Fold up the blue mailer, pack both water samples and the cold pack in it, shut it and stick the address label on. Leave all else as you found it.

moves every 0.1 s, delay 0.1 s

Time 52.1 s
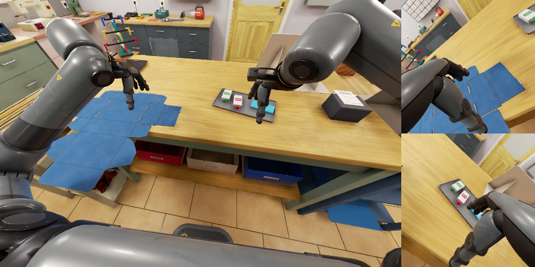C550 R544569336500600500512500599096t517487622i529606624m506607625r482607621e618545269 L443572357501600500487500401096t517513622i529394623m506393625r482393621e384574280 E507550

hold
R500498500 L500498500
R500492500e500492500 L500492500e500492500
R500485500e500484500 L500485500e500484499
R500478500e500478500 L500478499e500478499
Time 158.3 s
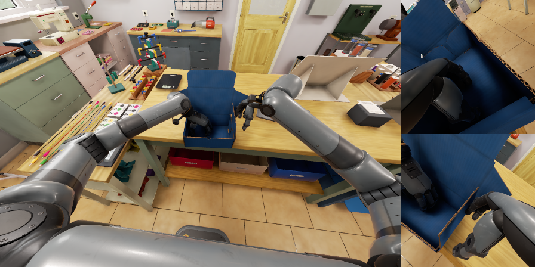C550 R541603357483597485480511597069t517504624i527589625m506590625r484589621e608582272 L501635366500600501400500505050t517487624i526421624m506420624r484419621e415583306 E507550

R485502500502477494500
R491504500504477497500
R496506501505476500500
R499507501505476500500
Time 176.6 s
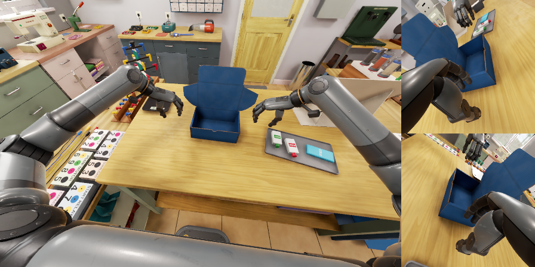C550 R568604355492600504411491545047t516515624i526579625m506579624r485579621e617576261 L467604369508600501403508479051t517487624i527419625m506419624r484419621e391570292 E507550

hold
R500500499
Re502496499
hold
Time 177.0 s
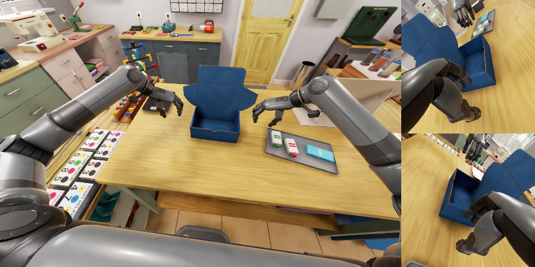C550 R568604355492600504411491545047t516515624i526579625m506579624r485579621e617575260 L467604369508600501403508479051t517487624i527419625m506419624r484419621e391570292 E507550

hold
hold
R520506492503496497500t501496499i500504500m500504500r500504500
R539511484506491495500
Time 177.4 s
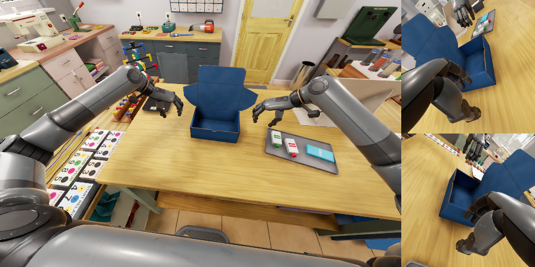C550 R571605354494600505410492543049t516514624i527579625m506579624r484580621e618575258 L467604369508600501403509479051t517487624i527419625m506419624r484419621e391570292 E507550

R547513480507490495500
R547513480506490495500
R546514480506489495500
R545514481506489495500
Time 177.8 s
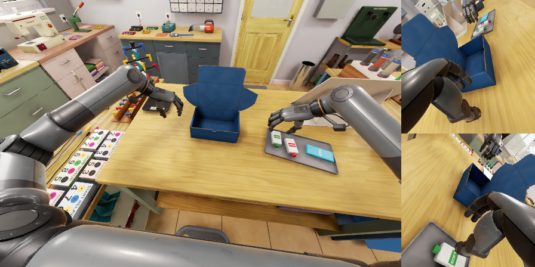C550 R591611346500599515404495528055t517511623i527582625m506583624r484583621e622573247 L467604369508600502403508479051t517487624i527419625m506419624r484419621e391570292 E507550

R545514481506490495500
R542512483506491495500
R526508489504494497500
hold
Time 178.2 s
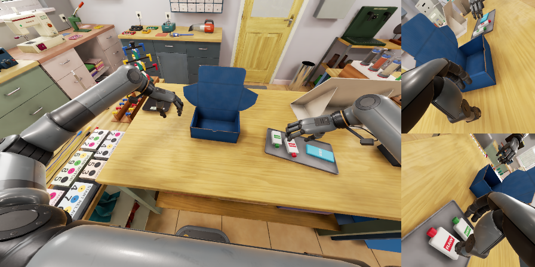C550 R607616340503597524401499517055t517511623i527582625m506583624r484583621e623572240 L467604369508600501403509479051t517487624i527419625m506419624r484419621e391570292 E507550

R500500500
hold
R500503500
R503521500500499500500
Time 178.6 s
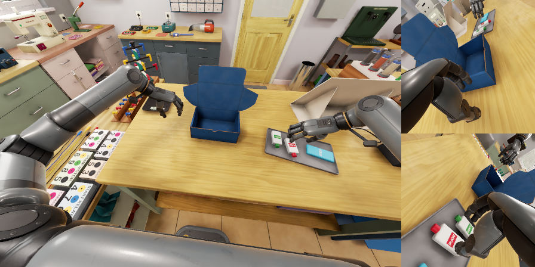C550 R608616339504597524401500516055t517511623i527582625m506583624r484583621e624572239 L467604369508600501403509479051t517487624i527419625m506419624r484419621e391570292 E507550

R505539499
R503536499500499500500
R501522500
R499514500
